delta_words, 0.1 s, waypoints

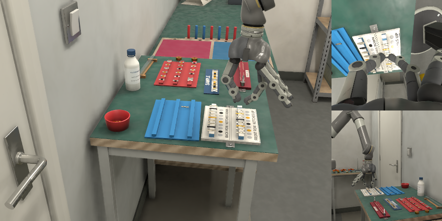R 222 456 902, -5 99 -9, 93 1 -37, 8, tips 0 -17 176, 30 125 157, 0 14 178, -30 125 157. Base. Camera 536, 0 49 87, 100 1 0

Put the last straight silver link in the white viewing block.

R right 1 up 10 tipaway 0 open 1t500500500i500500500m500500500r500500500 B500500500
